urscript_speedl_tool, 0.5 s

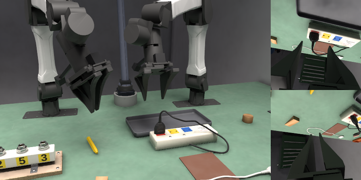R -109 240 574, 48 84 -27, 52 -3 85, 15. L 56 256 702, 11 90 -41, 96 1 29, 56. Camera 385, 0 32 95, 100 0 0

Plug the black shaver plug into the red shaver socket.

halt
